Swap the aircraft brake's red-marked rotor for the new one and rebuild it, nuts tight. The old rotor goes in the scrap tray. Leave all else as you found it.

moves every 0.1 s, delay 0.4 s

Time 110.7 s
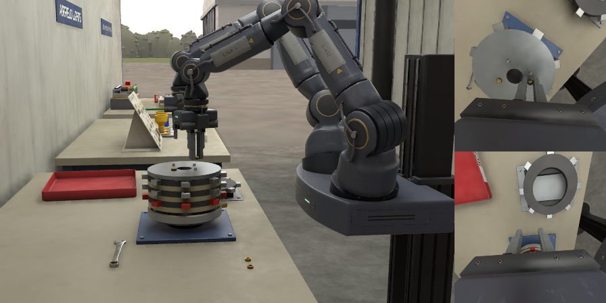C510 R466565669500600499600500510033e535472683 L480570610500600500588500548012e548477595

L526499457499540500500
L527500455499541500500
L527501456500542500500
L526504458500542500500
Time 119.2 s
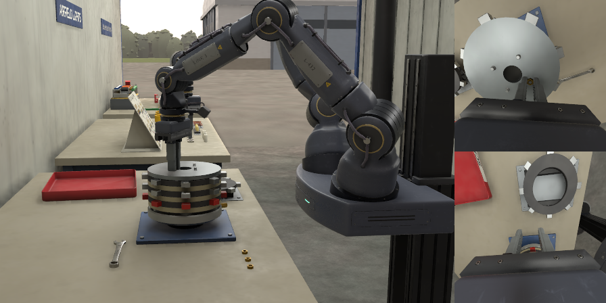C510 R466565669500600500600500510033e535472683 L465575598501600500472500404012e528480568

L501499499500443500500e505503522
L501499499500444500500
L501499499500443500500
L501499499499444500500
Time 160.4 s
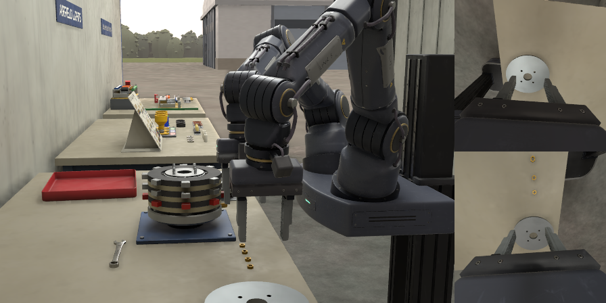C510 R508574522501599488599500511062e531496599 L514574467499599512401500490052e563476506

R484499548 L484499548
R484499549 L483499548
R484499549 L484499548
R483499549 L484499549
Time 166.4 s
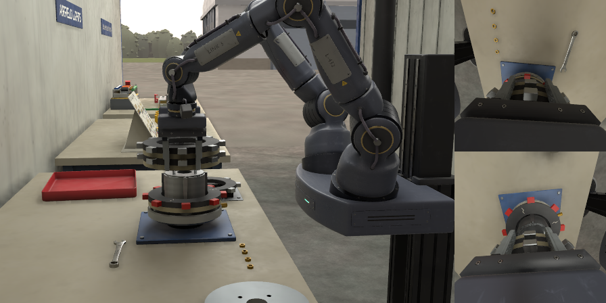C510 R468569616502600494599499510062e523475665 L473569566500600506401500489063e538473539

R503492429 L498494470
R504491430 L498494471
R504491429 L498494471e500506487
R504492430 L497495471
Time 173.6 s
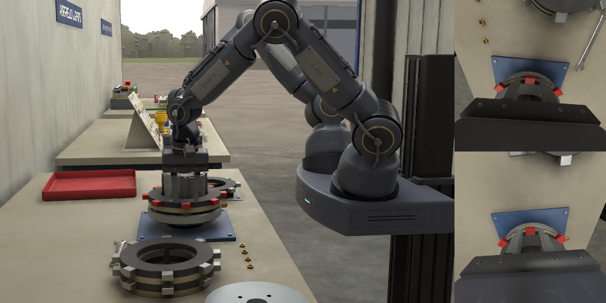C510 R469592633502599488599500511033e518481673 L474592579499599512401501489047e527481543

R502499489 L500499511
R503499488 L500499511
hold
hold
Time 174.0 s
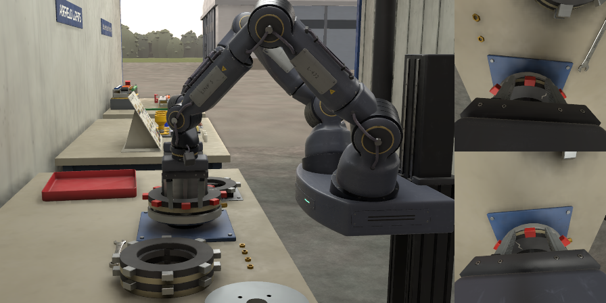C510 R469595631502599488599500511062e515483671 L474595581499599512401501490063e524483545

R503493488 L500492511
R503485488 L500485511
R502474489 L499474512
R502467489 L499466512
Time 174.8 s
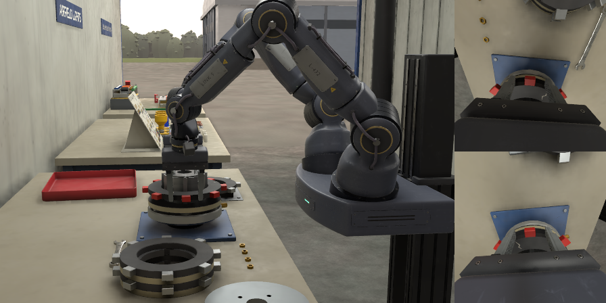C510 R469588631501600491599499510062e518481670 L474589581500600509401501490062e526481546

R475474488 L473473511
R460488487 L457487510
R452496488 L449496511
R451497488 L448497511
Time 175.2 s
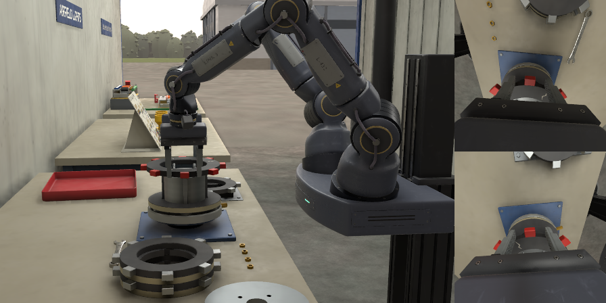C510 R468573631501600491599500510062e524476672 L473573581500600508401501490062e533476544

R453497488 L450496511
R457497488 L454496511
R466497488 L463497511
R477498488 L474498511
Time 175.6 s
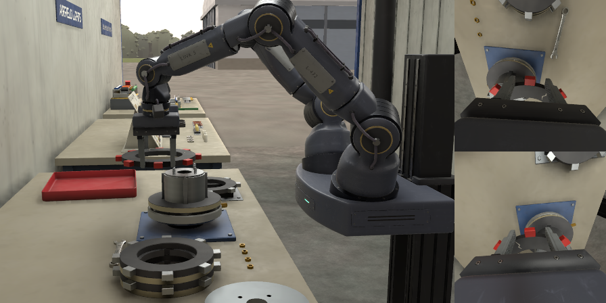C510 R449569631502600491599499510062e517481669 L454569581500600508401501490062e525482547

R490497488 L487497511
hold
hold
hold
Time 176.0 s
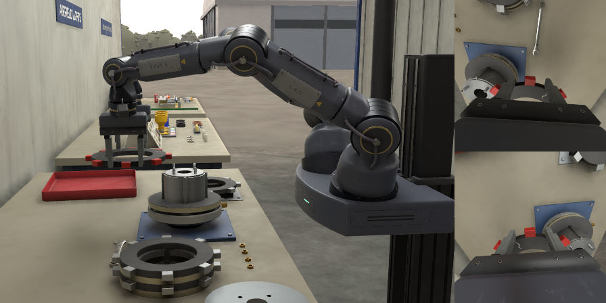C510 R431569631502600491599499510062e505495662 L436569581500600509401501490062e512498554

R503498488
hold
B501495500
B503487500
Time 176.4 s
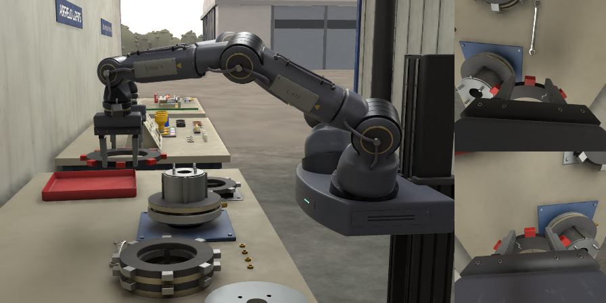C510 R429569631501600491599500510062e502498661 L434569581500600509400501490062e510502555

B505478500
B507470500
B509463501
B510455501
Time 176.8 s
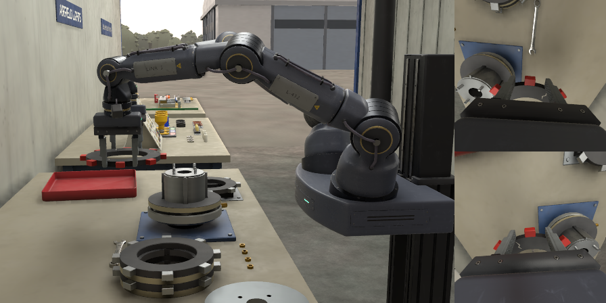C510 R428569632501600491599500510062e502498661 L434569581500600509401501490063e510502556

B511449501
B513444501
B515439501
B515436501
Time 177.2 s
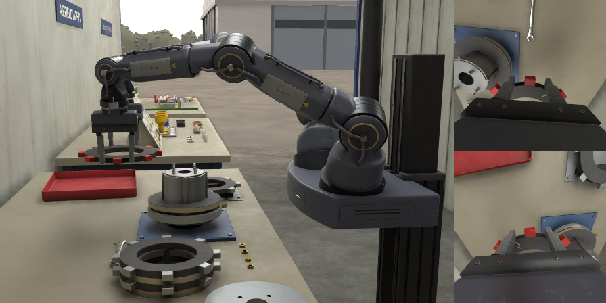C510 R423569646501600491599500510062e498498673 L429569595500600509401501490063e506502568

B515434501
B515434501
B515433501
B515435500
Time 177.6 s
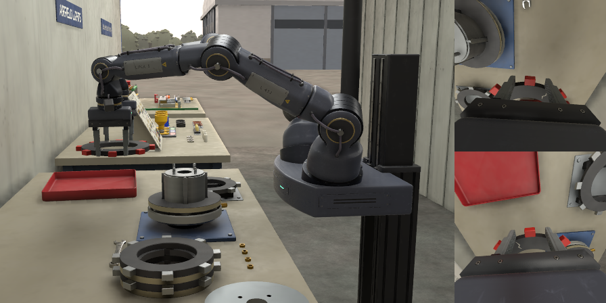C510 R415569670501600491599500511062e490498697 L420569620500600509401501490063e498502592

B514439500
B513444501
B512449501
B511454501
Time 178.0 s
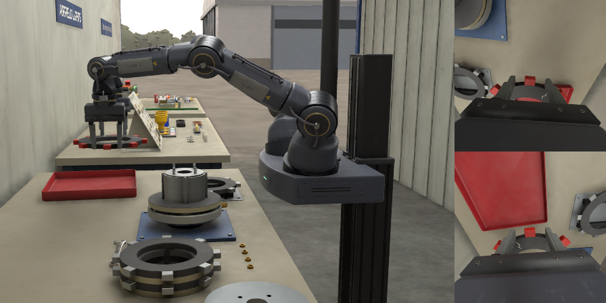C510 R405569699501600491599500511062e480498725 L410569649500600509401501489063e488502620

B509460501
R504497487 B507468500
B505476500
B503485500
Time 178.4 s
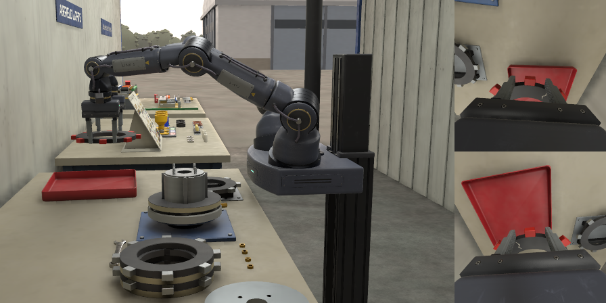C510 R397569722501600491599500511062e471498750 L402569672500600509401501489063e480502645

hold
hold
hold
hold
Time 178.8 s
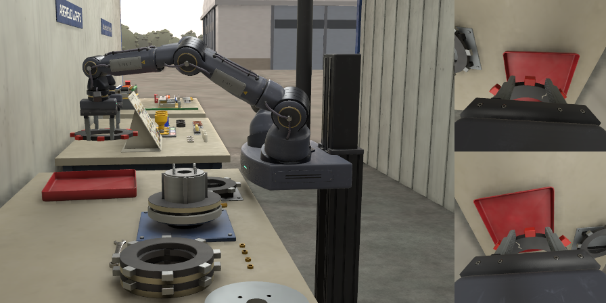C510 R392569735501600491599500511062e466498764 L398569685500600508401501489063e475502659

hold
hold
hold
hold
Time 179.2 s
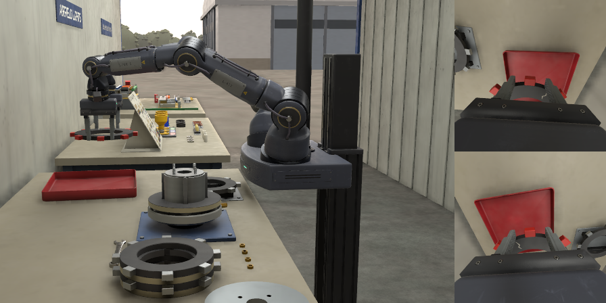C510 R392569735501600491599500511062e466498765 L398569685500600509401501489063e474502660

R501506489 L498506512
R498516490 L495517513
R494528490 L492528513
R493534491 L490534514
R494538491 L491537514
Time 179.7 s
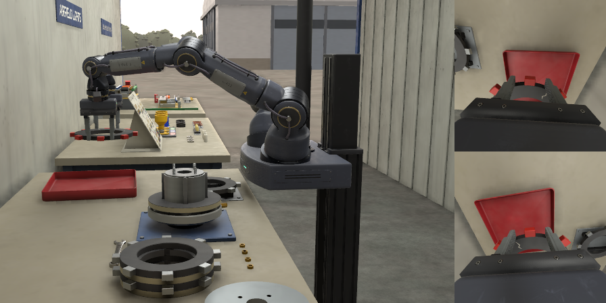C510 R392569735501600491599500511062e466498765 L398569685500600509401501489063e474502660

R496537490 L494536513
R500536489 L497536512
R502533488 L499533511
R503527488 L500526511
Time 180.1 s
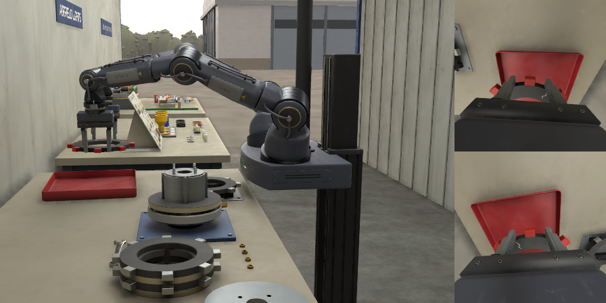C510 R389581736501600491599500511062e462506765 L394581686500600509401501489063e470511662

R503519488 L501518511
R504508488 L501507511
hold
hold
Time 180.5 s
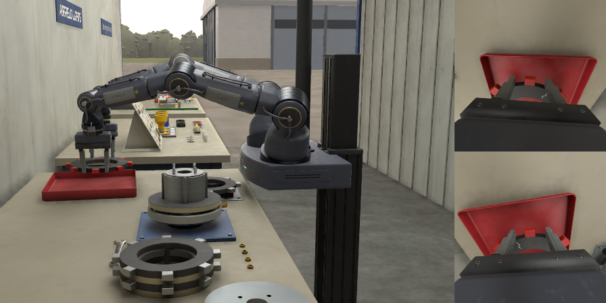C510 R386598737501600491599500511062e458515764 L392598687500600509401501489063e467521664

hold
L500497511
hold
hold
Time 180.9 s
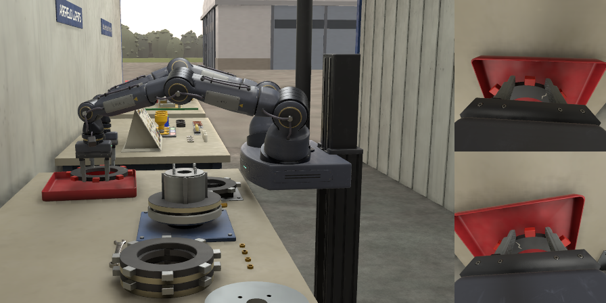C510 R387604737501600491599500511062e457518764 L392604687500600509401501489063e466524664

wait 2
R501504485 L499503509
R499511484 L497510507
R500517485 L497517508
R502518487 L499518510
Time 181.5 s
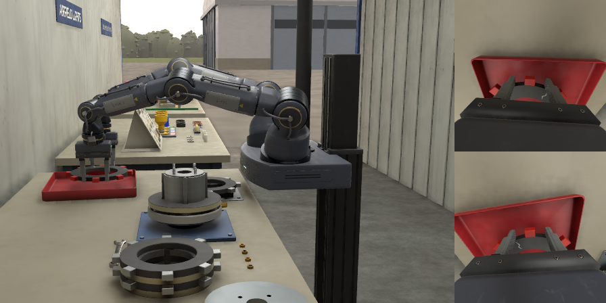C510 R387604737501600491599500511062e457518764 L392604687500600509401501489063e466524664

R504514487 L501514510
R504510487 L502509510
R504507488 L501506511
R504506488 L501505511
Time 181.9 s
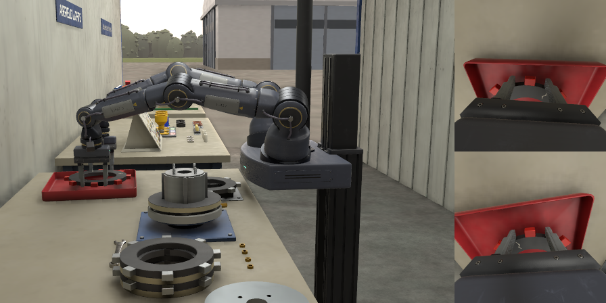C510 R385609736501600491599500511062e456523762 L391609686500600509401501489063e465529665

R504503488 L501502511
hold
hold
R503500493 L502500505
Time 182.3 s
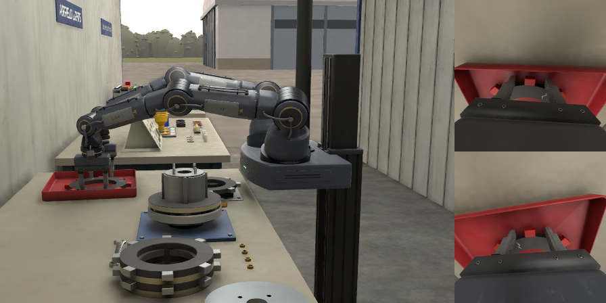C510 R385615736501600491599500511062e455526762 L391615686500600509401501489063e465533665

R503500498 L503500500
R502500502 L503499496
R502498506499500500500 L503497492
R501488506 L502487493
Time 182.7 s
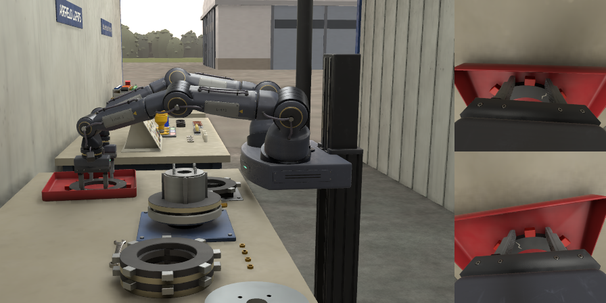C510 R385615736501600491599500511062e455527762 L391615686500600509401501489063e465534665

R502475503 L502475497
R507463499 L507464499
R514459497500500500471 L514460497500500500471
R527471495 L527471494
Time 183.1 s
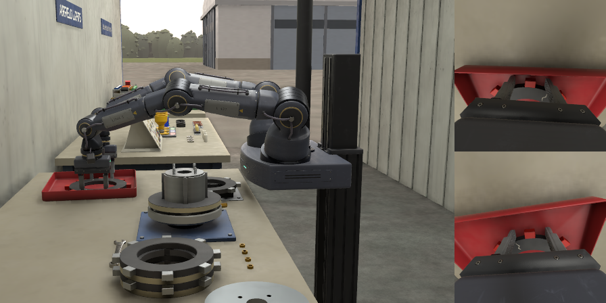C510 R385615737501599488599500512062e455527764 L391615684499599512401501489062e465532662

R540486493 L539486492
R548495491 L548495491
R551498490 L552498490
R553500490 L553500490
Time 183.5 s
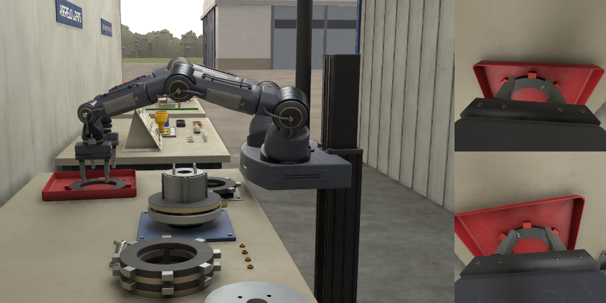C510 R388602737501599488599500511062e458515766 L394602683499599512401500488062e468519659

R552499490 L553500490
R553499490 L553500490
R554499490 L554500490
R552499491 L552499490500501500500
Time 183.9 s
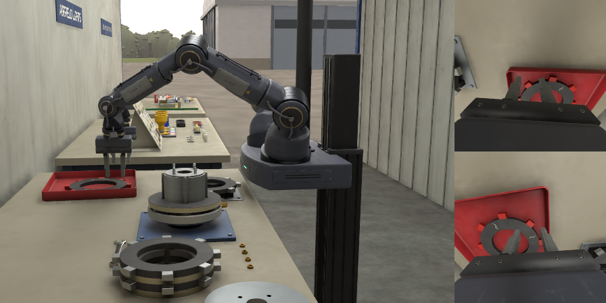C510 R407598734501599488599501511035e466498770 L413598679498599512401500488033e477498650

R552500491 L552499490
R552500490 L552500491
R551499490 L551500491
R552499491 L552499490
